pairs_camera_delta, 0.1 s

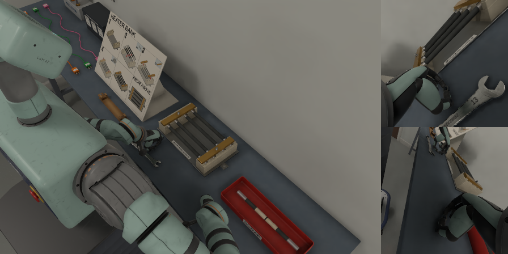R 50 290 1077, 1 64 77, 1 -77 64, 3, tips 15 27 90, 15 49 90, 6 36 58. L -140 80 1255, 2 64 77, -69 56 -45, 3, tips 15 -28 90, 15 -50 90, 5 -38 53. Base. Camera 1011, -1 -64 -77

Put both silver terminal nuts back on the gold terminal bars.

R: position x=+0 y=+1 z=+1 rotation rx=-0.1 ry=+0.0 rz=+0.1 grip=-3 thumb thumb_x=+1 thumb_y=+7 thumb_z=-3 index index_x=+1 index_y=-7 index_z=-3 middle middle_x=+0 middle_y=+0 middle_z=-2 | L: position x=+0 y=+2 z=+1 rotation rx=-0.1 ry=-0.1 rz=+0.1 grip=-3 thumb thumb_x=+1 thumb_y=-7 thumb_z=-3 index index_x=+1 index_y=+7 index_z=-3 middle middle_x=+0 middle_y=+0 middle_z=+0 | base forward=+0 left=+0 turn_left=+0.0
